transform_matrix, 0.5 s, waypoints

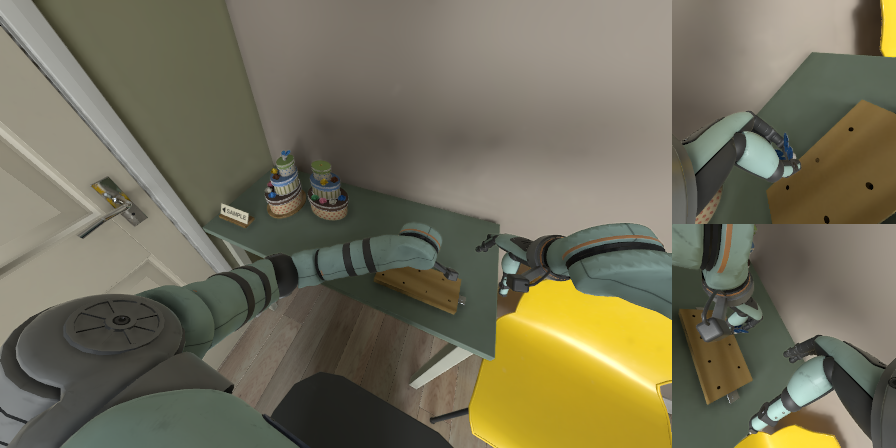R 471 -116 174, 1 0 -100, 90 43 1, 81, tips 13 -11 103, 18 88 105, 3 89 106. L 516 18 63, 4 -1 -100, -100 0 -4, 5, tips 13 -26 104, 13 -51 105, 6 -37 56. Base. Head 27 42. Camera 126 37 581, 59 34 -74, 45 -89 -5
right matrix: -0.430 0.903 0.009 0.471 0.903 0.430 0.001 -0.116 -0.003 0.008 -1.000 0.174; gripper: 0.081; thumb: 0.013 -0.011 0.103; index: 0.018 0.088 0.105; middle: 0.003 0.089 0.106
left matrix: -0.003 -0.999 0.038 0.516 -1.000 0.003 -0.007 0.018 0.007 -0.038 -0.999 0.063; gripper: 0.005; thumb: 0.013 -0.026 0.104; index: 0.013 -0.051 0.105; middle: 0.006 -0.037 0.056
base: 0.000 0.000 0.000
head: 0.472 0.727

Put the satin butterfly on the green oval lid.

right matrix: -0.430 0.903 0.008 0.472 0.903 0.430 -0.001 -0.115 -0.004 0.007 -1.000 0.174
left matrix: -0.058 -0.998 0.038 0.586 -0.998 0.058 -0.007 0.186 0.004 -0.038 -0.999 0.140; gripper: 0.000; thumb: 0.014 -0.032 0.103; index: 0.014 -0.044 0.104; middle: 0.006 -0.037 0.055
head: 0.470 0.727
